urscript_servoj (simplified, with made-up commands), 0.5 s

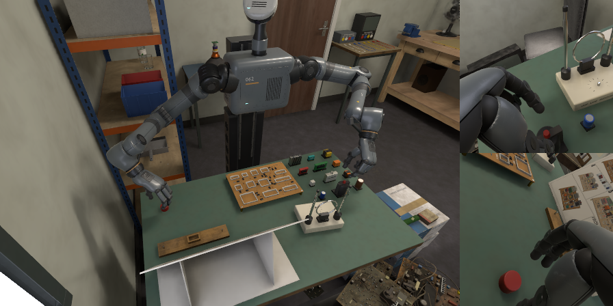R joints -19 48 33 106 88 -88 -66, 382 -513 69, 8 -3 -100, 57 82 2, 57, tips 16 10 124, 27 83 125, 6 84 125, -16 84 121. L joints 6 78 -19 129 66 -49 51, 505 230 125, -10 -40 -91, -99 8 8, 22, tips 17 -20 124, 26 -72 125, 6 -44 75, -13 -40 67. Torso joints 690. Base. Camera 1051 -419 797, -74 21 -63, 28 96 -1
right: servoj([-0.3326, 0.8412, 0.5781, 1.8521, 1.5279, -1.5359, -1.1463])
right: rq_move(103)
right: set_thumb([0.016, 0.010, 0.124])
right: set_index([0.027, 0.083, 0.125])
right: set_middle([0.006, 0.084, 0.125])
right: set_ring([-0.016, 0.084, 0.121])
left: servoj([0.1003, 1.3678, -0.3244, 2.2600, 1.1498, -0.8514, 0.8961])
left: rq_move(198)
left: set_thumb([0.017, -0.020, 0.124])
left: set_index([0.026, -0.072, 0.125])
left: set_middle([0.006, -0.044, 0.075])
left: set_ring([-0.013, -0.040, 0.067])
set_torso([0.690])
set_base([0.000, 0.000, 0.0000])

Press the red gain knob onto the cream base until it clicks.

right: servoj([-0.3484, 0.7965, 0.5261, 1.8435, 1.4838, -1.4840, -1.1866])
right: rq_move(132)
right: set_thumb([0.016, 0.015, 0.124])
right: set_index([0.027, 0.078, 0.125])
right: set_middle([0.006, 0.078, 0.125])
right: set_ring([-0.016, 0.078, 0.121])
left: rq_move(197)
left: set_thumb([0.017, -0.019, 0.124])
left: set_index([0.026, -0.073, 0.125])
set_base([0.000, 0.000, -0.0003])
